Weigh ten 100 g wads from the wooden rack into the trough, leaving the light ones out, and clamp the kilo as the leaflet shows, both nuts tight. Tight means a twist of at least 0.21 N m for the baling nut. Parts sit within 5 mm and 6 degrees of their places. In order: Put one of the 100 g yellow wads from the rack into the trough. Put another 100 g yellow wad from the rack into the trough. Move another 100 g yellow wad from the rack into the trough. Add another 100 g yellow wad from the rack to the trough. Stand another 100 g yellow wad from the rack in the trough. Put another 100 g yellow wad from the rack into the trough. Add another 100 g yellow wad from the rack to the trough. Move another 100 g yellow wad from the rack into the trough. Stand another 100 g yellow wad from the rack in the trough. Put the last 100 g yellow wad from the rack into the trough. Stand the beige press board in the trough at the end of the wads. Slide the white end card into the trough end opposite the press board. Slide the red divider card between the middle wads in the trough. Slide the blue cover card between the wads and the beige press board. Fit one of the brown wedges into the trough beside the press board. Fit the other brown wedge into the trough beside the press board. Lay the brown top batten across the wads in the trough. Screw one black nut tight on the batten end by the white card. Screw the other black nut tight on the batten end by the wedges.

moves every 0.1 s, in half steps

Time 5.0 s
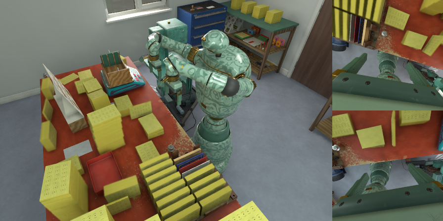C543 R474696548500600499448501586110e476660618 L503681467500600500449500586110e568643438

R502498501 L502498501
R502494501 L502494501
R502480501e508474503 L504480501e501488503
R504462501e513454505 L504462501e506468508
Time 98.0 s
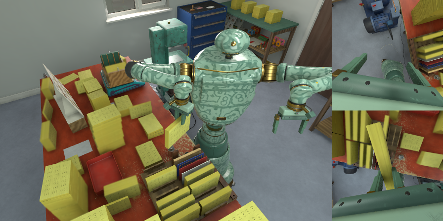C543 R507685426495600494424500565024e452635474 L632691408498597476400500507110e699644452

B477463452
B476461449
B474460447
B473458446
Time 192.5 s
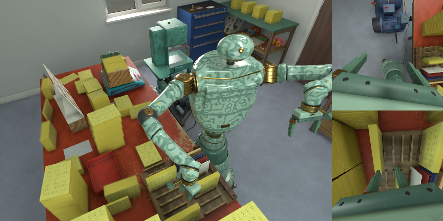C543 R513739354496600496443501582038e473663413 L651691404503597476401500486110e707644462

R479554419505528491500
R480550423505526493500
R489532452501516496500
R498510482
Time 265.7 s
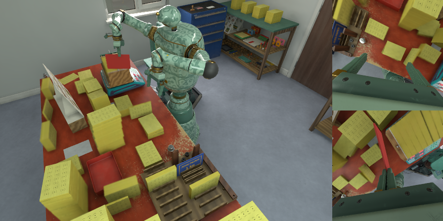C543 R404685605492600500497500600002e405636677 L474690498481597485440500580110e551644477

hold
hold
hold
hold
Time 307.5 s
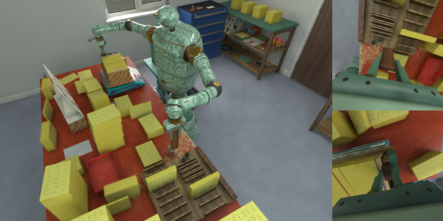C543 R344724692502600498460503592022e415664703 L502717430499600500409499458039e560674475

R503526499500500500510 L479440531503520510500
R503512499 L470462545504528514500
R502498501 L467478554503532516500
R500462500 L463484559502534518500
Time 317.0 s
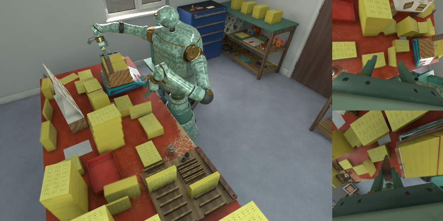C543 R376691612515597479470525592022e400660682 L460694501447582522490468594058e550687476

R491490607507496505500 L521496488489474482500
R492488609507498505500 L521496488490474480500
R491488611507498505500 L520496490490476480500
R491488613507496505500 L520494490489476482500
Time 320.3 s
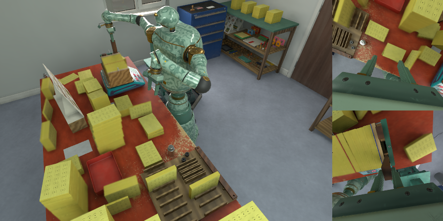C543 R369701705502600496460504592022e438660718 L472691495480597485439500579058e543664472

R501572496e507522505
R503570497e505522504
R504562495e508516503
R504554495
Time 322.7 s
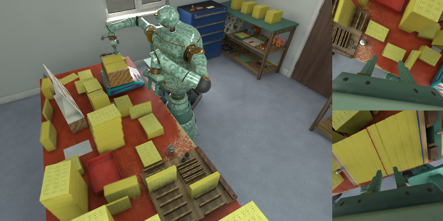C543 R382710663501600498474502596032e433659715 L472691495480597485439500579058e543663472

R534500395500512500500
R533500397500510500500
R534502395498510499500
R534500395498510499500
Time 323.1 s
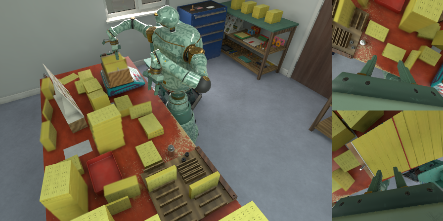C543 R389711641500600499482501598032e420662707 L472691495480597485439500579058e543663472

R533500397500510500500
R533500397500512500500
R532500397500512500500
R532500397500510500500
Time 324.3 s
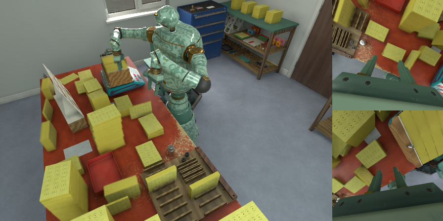C543 R402711599500600500497500600032e395667670 L472691496480597485439500579058e543663472

hold
hold
B501503505
B503510513
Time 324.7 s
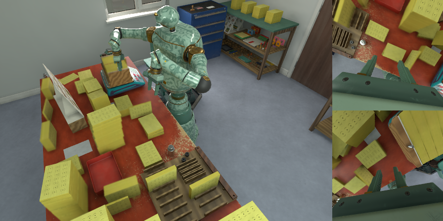C543 R402711598500600500497500600032e394667669 L473691495481597485439500579058e544663472

B505517522
B506524532
B508531541
R503498499 B509537549
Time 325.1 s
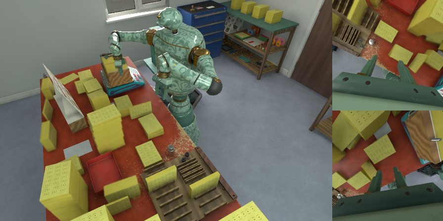C543 R407711578500600500488500599032e393667648 L487691482482597483432500573058e560663465

B510542556
B511548564
B512553569
B513556574
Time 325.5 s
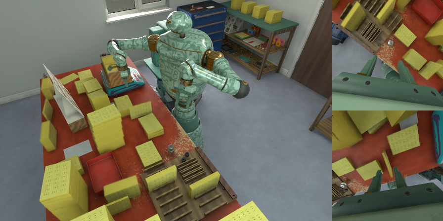C543 R424711540501600500469500595032e397667606 L520691460486597480419500559058e595663458

B513559578
B513561580
B513562581
B513562581
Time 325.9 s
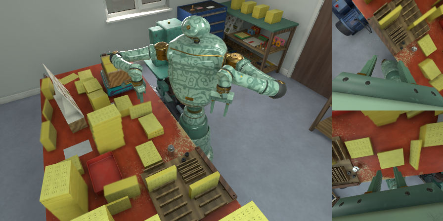C543 R455711496500600500448500585032e413667555 L567691442491597477408500538058e641663457

B514561581
B513559579
B512557575
B512554570
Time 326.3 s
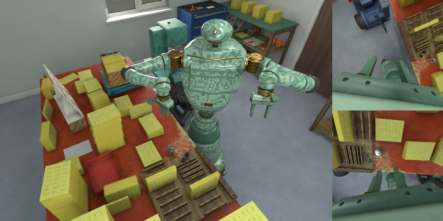C543 R495711462500600500429500571032e440667509 L617691435496597476401500516058e685663468

B512549565
B511544559
B509539551
B508533543
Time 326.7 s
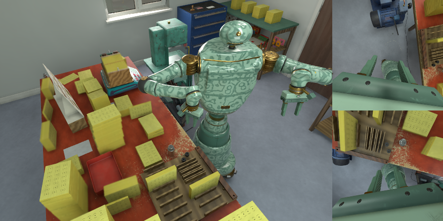C543 R530711442500600500418500557032e468667479 L655691438500597475400500498058e716664482

B507526535
B505519526
B503512516
hold
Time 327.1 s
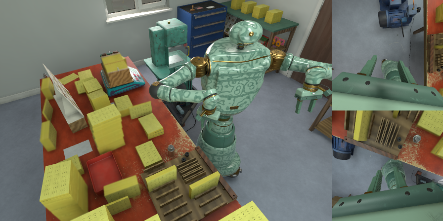C543 R548711436500600500413500550032e482667467 L673691442502597475401500489058e729664491

hold
hold
hold
hold
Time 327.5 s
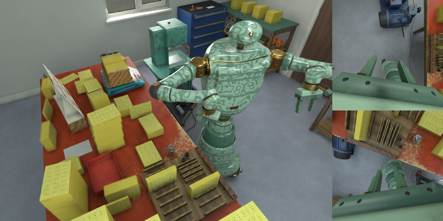C543 R547711436500600500413500550032e483667467 L672691442503597475401500489058e729663491

hold
hold
R506520487500484500516
R517540474500468500500
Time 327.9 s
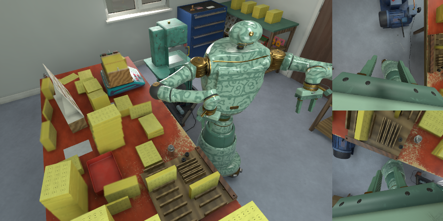C543 R548713435500600500411500546041e483668466 L672691442503597475401500489058e729663491

R521548469500462500500
R519546469498462499500
R519546470498462499500
R519548470498460499500
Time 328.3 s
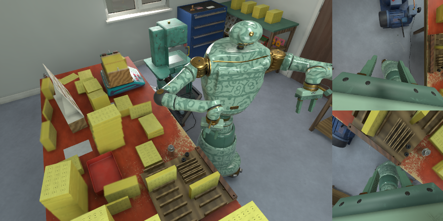C543 R552722429500600501403500522048e488676462 L672691442503597475401500489058e729663491

R521548469498460499500
R521546469498462499500
R519546469498462499500
R519546469497462501500
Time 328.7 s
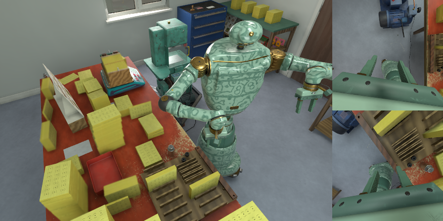C543 R556733422500600501400500493048e495684459 L672691442503597475401500489058e729663491

R519548469497462501500e532544492
R519548470498462499500
R515552475498466499500
R513556481498472499500
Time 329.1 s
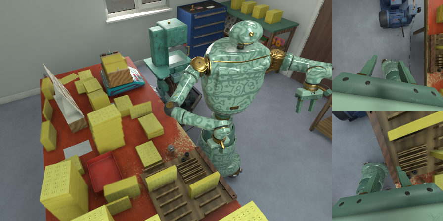C543 R560743416500600500406500466048e501693457 L672691442503597475401500489058e729663491

R508562488498484499500
R505568493
R501572496
R500568500
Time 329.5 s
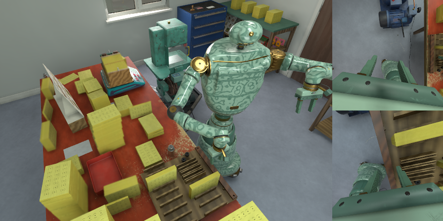C543 R561760413500600500410500457048e506701459 L672691442503597475401500489058e729663491

R499542502
hold
hold
R500498500
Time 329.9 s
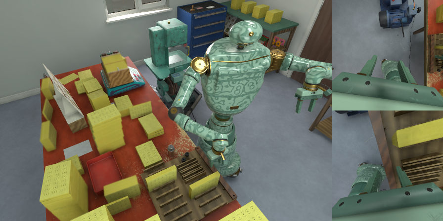C543 R561765413500600500410500457048e506703460 L672691442503597475401500489058e729663491

hold
hold
hold
R503498499
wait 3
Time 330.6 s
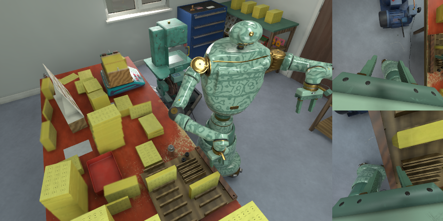C543 R562765413500600500410500457048e507703460 L672691442503597475401500489058e729663491

R499538504
R499574504
R499572504
R499552502
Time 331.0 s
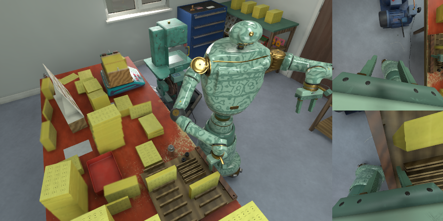C543 R561775414500600500410500457048e509708462 L672691442503597475401500489058e729663491

R500542500
R502536501
R499520502
R499506502
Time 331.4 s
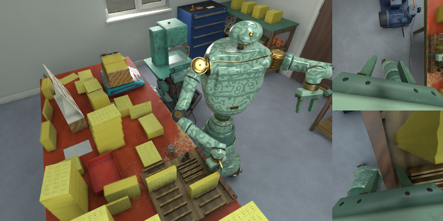C543 R561784414500600500410500457048e512711463 L672691442503597475401500489058e729663491

hold
R500498500500498500460
R500498500500498500460
R500500500500500500460
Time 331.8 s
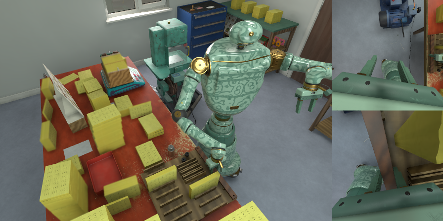C543 R561784414500600500410500456031e512711463 L672691442503597475401500489058e729663491

R499500502500500500490
R499500502500500500490
R500500500500500500490
R500496500
R500472500
R500444500
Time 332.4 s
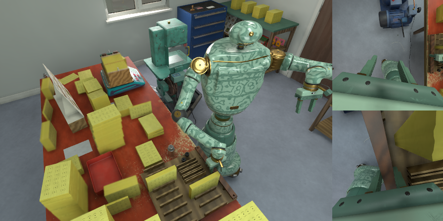C543 R561782414500600500410500456031e511710463 L672691442503597475401500489058e729663491

R499424502
R499412502
R500400500
R500392500
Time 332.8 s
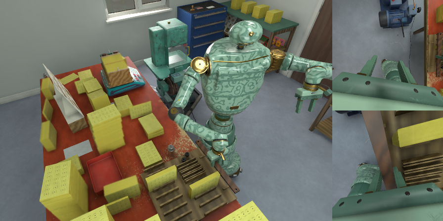C543 R561763414500600499410500456031e506703460 L672691442503597475401500489058e729663491

R499388502
R499388502
R501390504
R500392506502494501500
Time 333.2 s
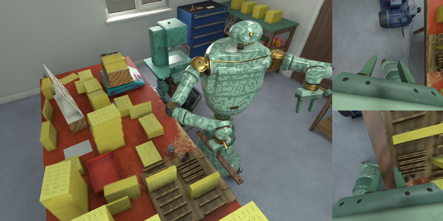C543 R561743414500600499410500456031e502690456 L672691442503597475401500489058e729663491

R498396512500486500500e490446486
R497402516500480500500
R495404520502476501500
R495404520502476501500
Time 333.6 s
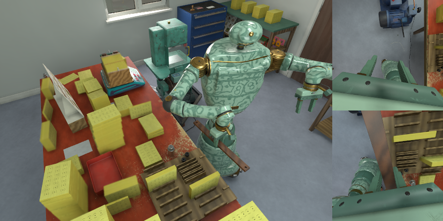C543 R561719417500600499417500444031e500678453 L672691442503597475401500489058e729664491

R497406520502476501500
R497406520502476501500
R497404522500476500500
R497404522500476500500
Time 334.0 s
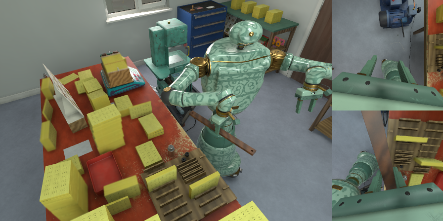C543 R560698421500600500429500430031e498664453 L672691442503597475401500489058e729664491

R497406520500476500500e497420508
R497406520502476501500e497412514 Le500502500
R495404521502476501500e499408521
R497410520500478500500e500414525
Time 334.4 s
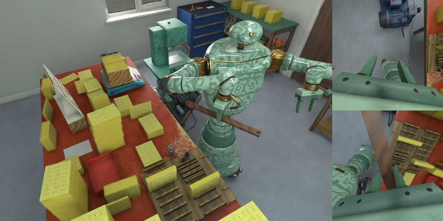C543 R559678426500600500443500418031e497646456 L672691442503597475401500489058e729664491

R498444512500486500500e502444518
Re502482505
R500498500
R500500500
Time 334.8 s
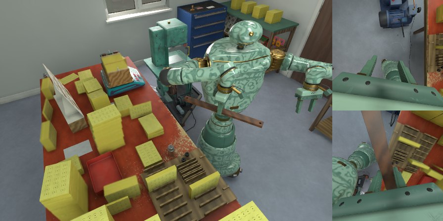C543 R559671427500600500448500415031e498639458 L672691442503597475401500489058e729664491

hold
B499498497
B498493491
B497488485
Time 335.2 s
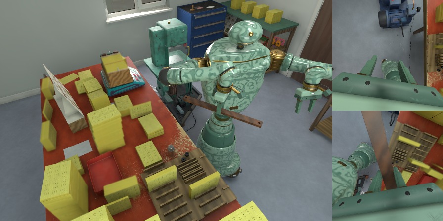C543 R557671428500600500447500415031e495639459 L671691442502597475400500490058e727664489

B495484479
B494479473
B492474467
B490470461
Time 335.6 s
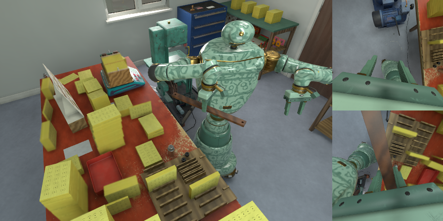C543 R542671432500600500441500419031e480639470 L656691439501597475400500497058e714664481

B489466456
B488462451
B487460447
B486457444
